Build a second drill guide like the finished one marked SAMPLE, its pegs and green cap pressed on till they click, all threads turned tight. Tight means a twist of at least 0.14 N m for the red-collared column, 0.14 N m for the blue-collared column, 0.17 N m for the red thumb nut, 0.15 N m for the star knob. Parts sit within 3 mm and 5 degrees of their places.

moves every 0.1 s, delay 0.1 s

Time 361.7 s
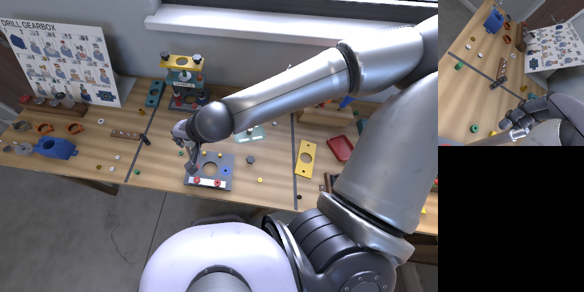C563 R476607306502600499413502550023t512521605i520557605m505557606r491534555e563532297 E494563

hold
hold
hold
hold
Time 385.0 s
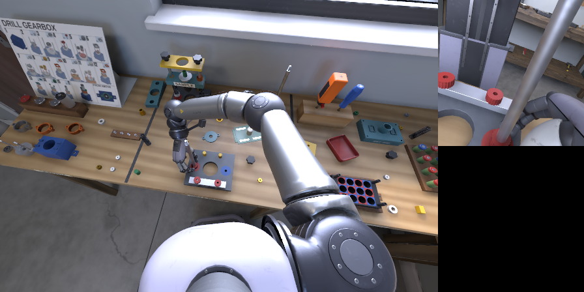C563 R475646307544588481460500408023t512522604i520557605m506559604r492536547e524578312 E494563

Rt500504501i500497501m499491501
Rt500504500i500496500m499494501
Rt500501500i500495500
Rt501507498i500496499m500499499
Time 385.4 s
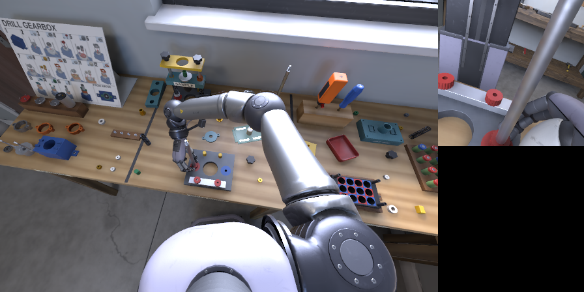C563 R475646307544588481460500408018t512523605i520554606m505554605r492534555e524578312 E494563

Rt502518494i499491497m500494497r500500498
Rt503527489i498487495m499489495
Rr500500497
R500500500500501499500t502521492i498488496m499491497
R500500500500508499500t504523491i498487495m500490496r500500498
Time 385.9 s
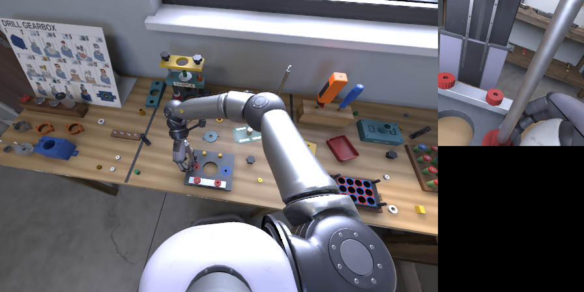C563 R475646307544588481460500408015t512526604i520554606m505553604r492534553e524578312 E494563

R500501501500515500500t504526489i498486494m500488495r500500498
R500500501500521500500t505527488i498485494r500500498
R501500501500524500500r500500498
R501500501500526500500r500500498
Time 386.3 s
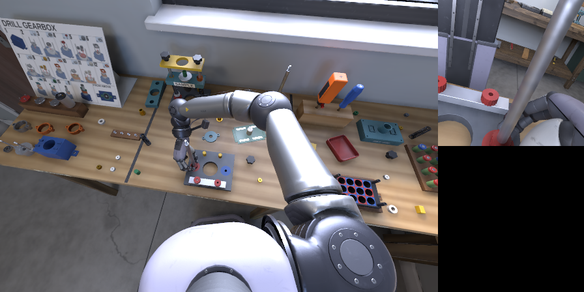C563 R475646307541588474446500416014t511526604i520553605m506554605r492534550e527578313 E494563

R501500501500526500500
R501500501500526500500
R500500501500525500500r500501498
R500500501500518500500
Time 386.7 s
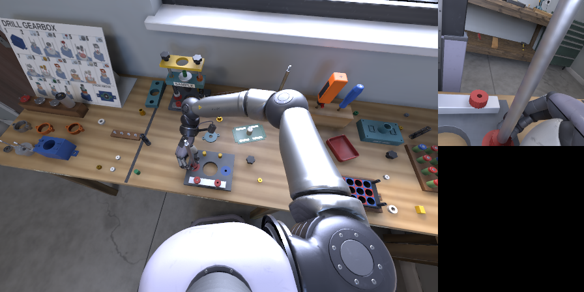C563 R475646307532588464425500434014t511527604i521553605m506554605r492534549e536577314 E494563

hold
R499500500
Rt506526489r500501500
hold
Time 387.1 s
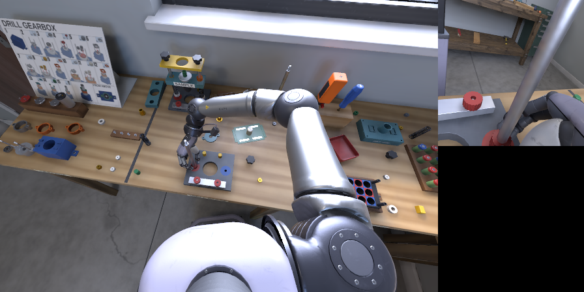C563 R475646307527588460418500443014t511527604i521553605m506554605r492535547e541577314 E494563

hold
R499500500500509500500
R500500500500517500500
R501500500500524500500
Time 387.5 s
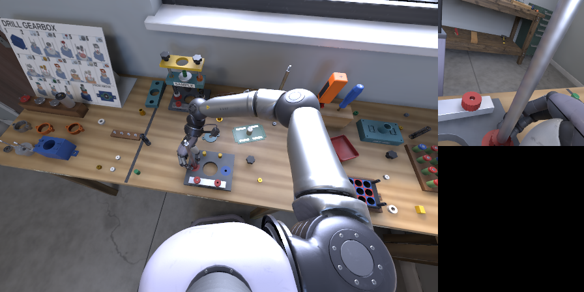C563 R475646307526588459416500446014t512526604i521553605m506554605r492536547e542577313 E494563

R501500500500524500500
R500500500500518499500t505524490i497487495m499489495r500501499
Rt505521492i497488496m499490496
Rt506523491i497487496m499489496
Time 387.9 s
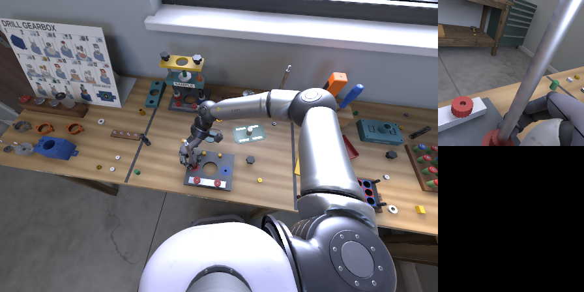C563 R475646307516588455405500467014t512526604i520553605m506554605r492536547e550575312 E494563

Rt505521492i498488496m499491496
Rt505524491i498487496m499490496
Rt505526489i498486495m499489495
Rt504521492i498489496m499491496
Rt501507498i499496499m500497499
Rt500499500i500501500m500501500
Rt500498500i500502500m500502500
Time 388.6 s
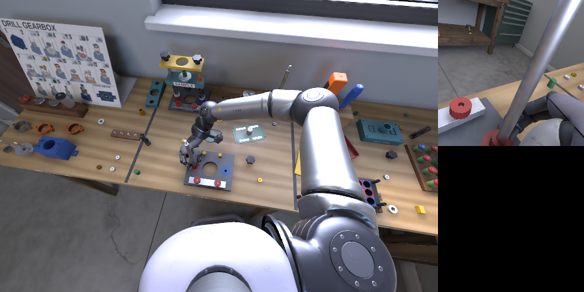C563 R475646307515588454405500469016t512525604i520554606m506553605r492537546e551575312 E494563

Rt500497500i500503500m500504500
Rt500496500i500504500m500505501
Rt500495500i500504500m500507501r500499504
Rt500497500m500507501
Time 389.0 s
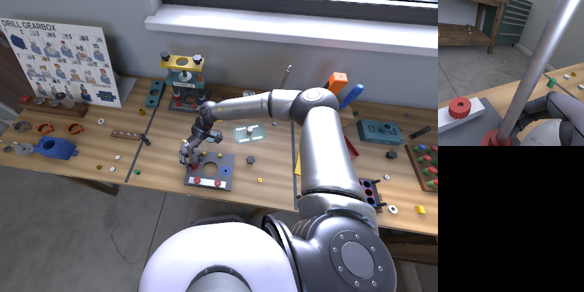C563 R475646307515588454405500469023t512521604i520558606m506556604r492537546e551575312 E494563

Ri500501500m499507501r500497506
Rr500498506
R499500499500499500500m499504501r500499504
R499500499500492500500r500500503
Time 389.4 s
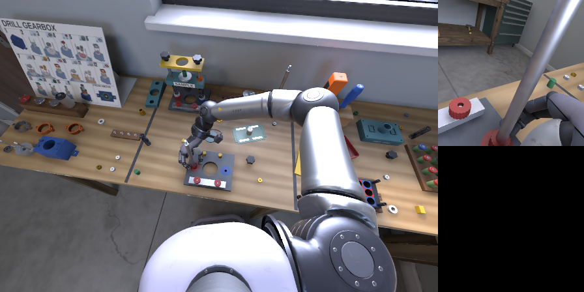C563 R475646307515588454405500469029t512519604i520559606m505561605r492534554e551575312 E494563

R498501499500485500500
R497501498500479500500
R497501498500476500500
R497501497500474500500m500502502
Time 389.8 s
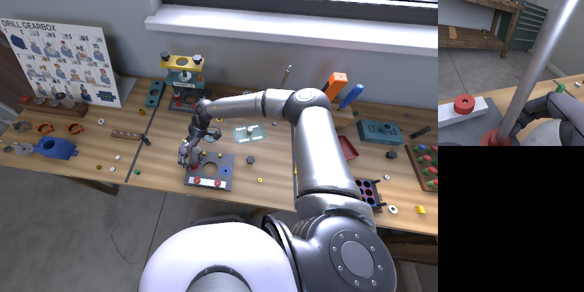C563 R475646307521588457411500455029t512519604i520559606m505562605r492534555e547576313 E494563

R498501497500474500500
R498501497500474499500
R499501497500474499500
R499501497500474499500
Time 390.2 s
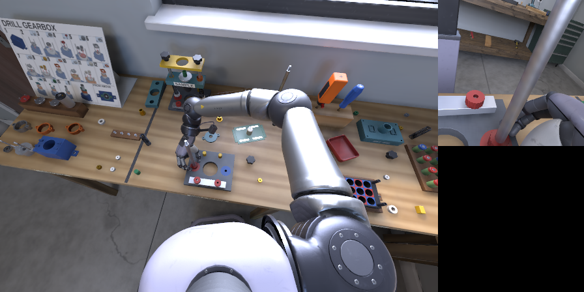C563 R475646307532588464426500433029t512519604i520559606m505561605r492534555e538577313 E494563

R499501497500474499500m500502501
R499501497500473500500
R499501497500474500500
R500501497500480500500m501502501
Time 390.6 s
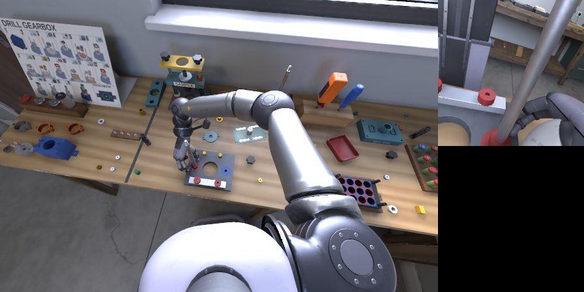C563 R475646307541588475448500415029t512519604i520559606m505561605r492534555e529578313 E494563

hold
hold
hold
R500501499
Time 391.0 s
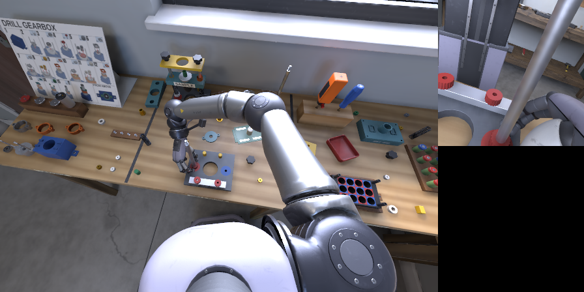C563 R475646307544588480460499408029t512519604i520559606m506561606r492534555e524578312 E494563

hold
Rt501504500i500495500m499496500
Rt501505500i500494500m499489500
Ri500494500m499494500
Rt500504500i500494499m500494499
Rt500501500i500498499m500496499
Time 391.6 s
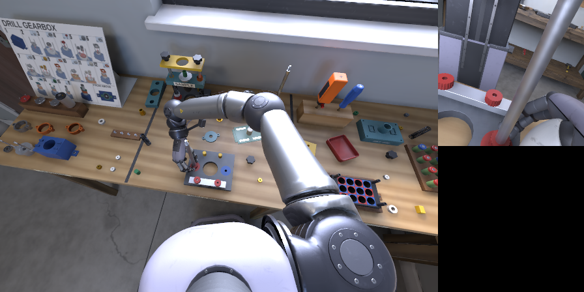C563 R475646307544588480460499408019t513523604i520555606m505555606r492534555e524578312 E494563

Rt501509498i499494498m500494498r500500499
Rt502519493i498489496m499491496r500500497
Rt503527489i498485495m499488495
R500500500500501499500t503525489m499488495
R500500501500508499500t503525490i497484495m499487495r500500498
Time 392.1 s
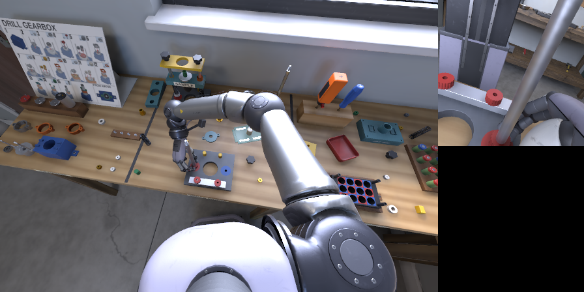C563 R475646307544588480460500408015t512525604i520553605m505553605r492534553e524578312 E494563

R501501501501515500500m499487494r500500498
R501501501501521500500r500500498
R501501502501524500500
R501501502500526500500t505525489r500500498
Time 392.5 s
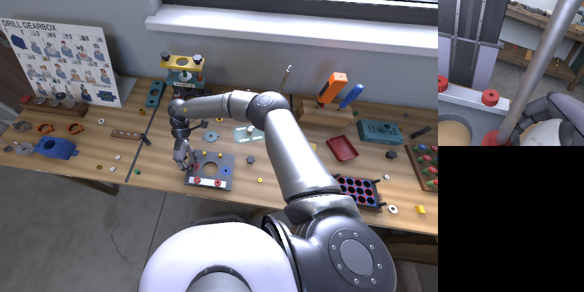C563 R475646307542588476449500414014t511526604i519553606m505552605r492534551e527578313 E494563

R501501502500526500500
R501501502500526500500
R501501502500525500500r500501498
R501501501500518500500
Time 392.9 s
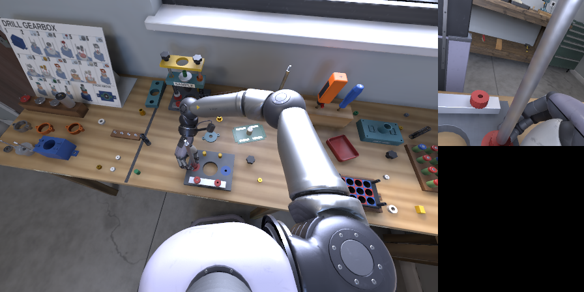C563 R475646307533588465428500431014t511525604i519553606m505552605r492534549e536577314 E494563

R500501501500511500500
hold
Rm500488495r500501499
hold
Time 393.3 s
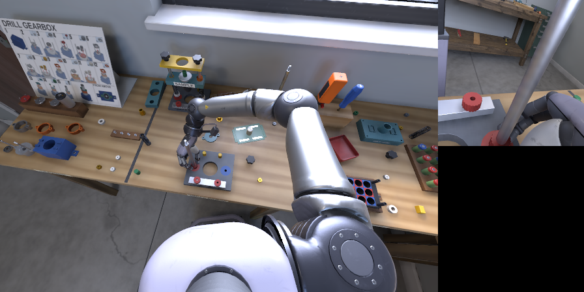C563 R475646307527587460418500443014t512525604i519553606m505552605r492535548e541577314 E494563

hold
R500500500501509499500
R501500500501517499500
R501500501501523500500e528498497
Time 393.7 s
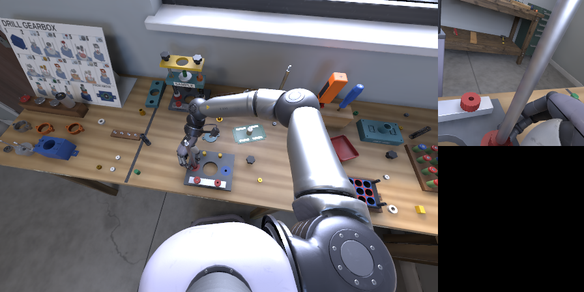C563 R475646307526588459415500447014t512525604i519553606m506552605r492536547e542577313 E494563

R501500501500524500500
R501500500500518500500
hold
hold
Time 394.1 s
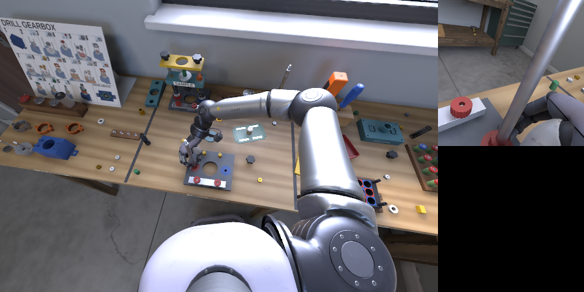C563 R475645307516588455405500467014t511526604i519553606m506553605r492536547e550575313 E494563

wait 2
Rt504520493i499488496m499490496
Rt501507498i500496499m500497499
Rt500499500i500501500m500501500
Rt500498500i499502500m500502500
Rt500497500i499503500m500504500
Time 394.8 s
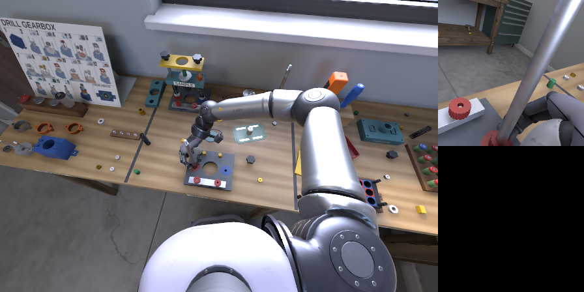C563 R475645307515588454405500470016t511524604i520554606m506553605r492536547e551575312 E494563

Rt500496500i499504500m500505500
Rt501496500i500505499m500506500r500499504
Rt501498500m500506500r500498505
Ri501502500m500505501r500498506
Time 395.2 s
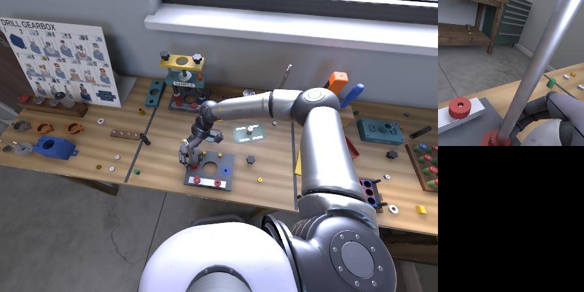C563 R475645307515588454405500470024t511520604i519558606m506557605r492536547e551575312 E494563

Ri501500500r500499505
R499500499500499500500m499502501r500500504
R499500499500492500500
R498501499500485500500
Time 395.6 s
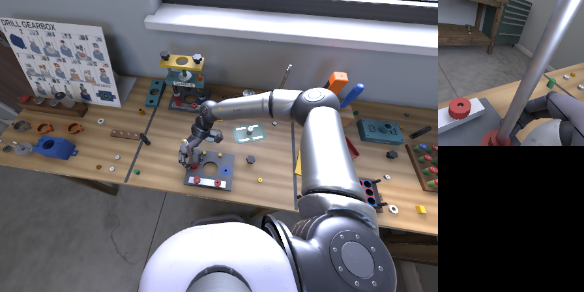C563 R475645307515588454405500469028t512520604i520560605m506560605r492534554e551575312 E494563

R498501499500479500500
R497501498500476500500m500501501
R498501498500474499500
R498501497500474499500
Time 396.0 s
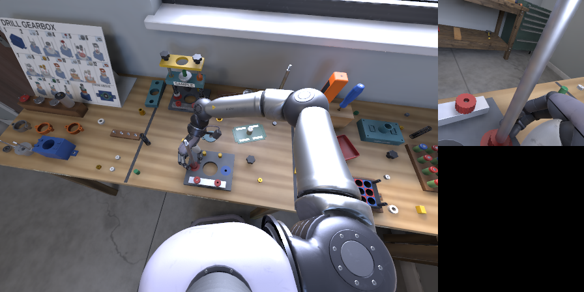C563 R475645307523588458412500452027t512520604i520559605m505560605r492534555e545576313 E494563

R498501497500474499500
R498501497500474500500
R498501498500474500500m501502502
R499501497500474500500
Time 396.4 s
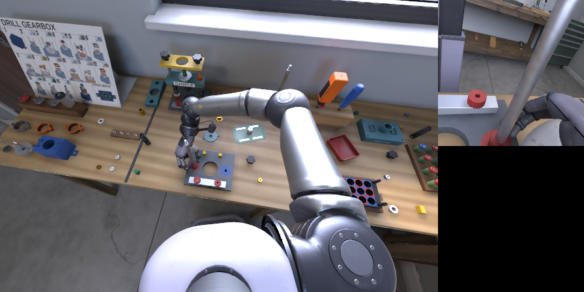C563 R475645307534588466429500430027t512520604i520559605m505559605r492534555e536577313 E494563

R499501497500474499500
R499501497500474499500m500503502
R499501498500481499500
hold
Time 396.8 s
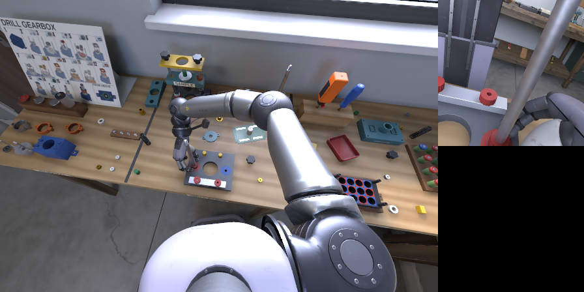C563 R475645307542588476451500413027t512520604i520559605m506558605r492534555e527578313 E494563

Rm500504501
R501501499
hold
Rm499504501
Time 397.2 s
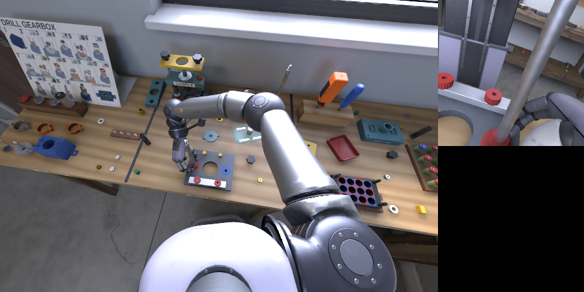C563 R475645307544587480460500409027t512520604i520559605m506559605r492534555e524578312 E494563

Rt500503501i500496500m500497501
Rt500504501i500495500m500495500
Ri500495500m500495500
Rt500505500i500495500m500494499
Rt500502500i500499500m500499500
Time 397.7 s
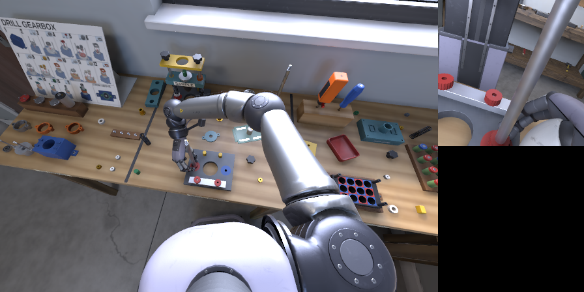C563 R475645307544587480460500408020t512523605i520555605m506555606r492534555e524578312 E494563

Rt501511496i499495498m499495498r500500499
Rt502521492i498490496m499491496r500500497
Rt503527488i498486495m499487494
R500500500500501500500t503523491i498488496m500490496
R500500500501507500500t504524490i498487495m499489495r500500498
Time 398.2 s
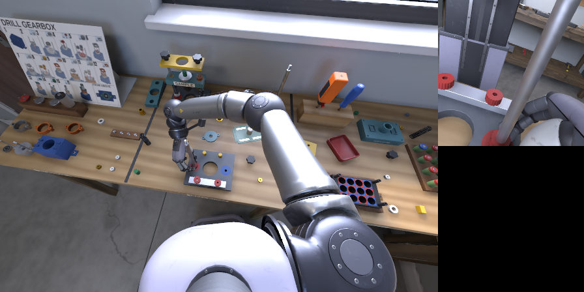C563 R475645307544587480460500408015t512526604i520554605m505553605r492534553e524578312 E494563

R501500500501515500500i498486495m499488494r500500498
R501500501501521500500t504522491i498488496m499489495r500500498
R501500501500524500500t505525490i498487496m500488495r500500498
R501500501500525500500i498487495r500500498
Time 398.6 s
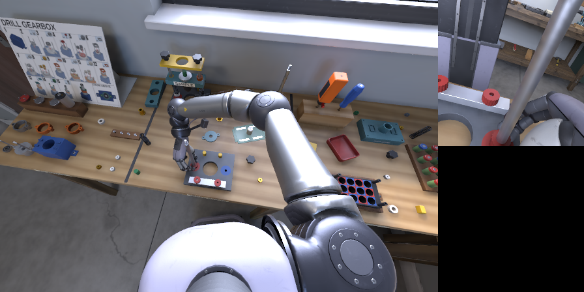C563 R475645307542588476449500414014t511526604i520554605m505553605r492534551e528578313 E494563

R501500501500526500500r500501498
R501500501500526500500r500501498
R501500501500525500500
R501500500500518500500t505522491i497488496m499489495r500501499
